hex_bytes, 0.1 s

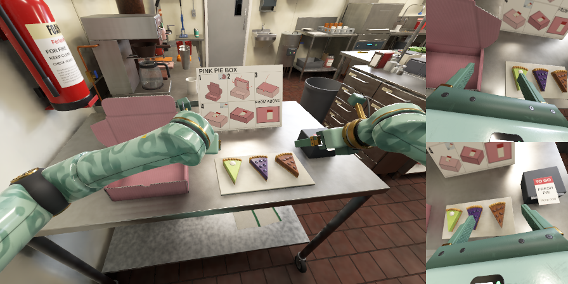R 313 334 402, -17 72 68, 97 1 23, 102. L -45 325 367, -1 71 71, 100 1 0, 95. Base. Head -5 40. Camera 1408, 0 64 77, 100 0 0

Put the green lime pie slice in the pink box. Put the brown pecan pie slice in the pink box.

7A780087F8057D180562C7E39038628007CD7FD60D800800800800800
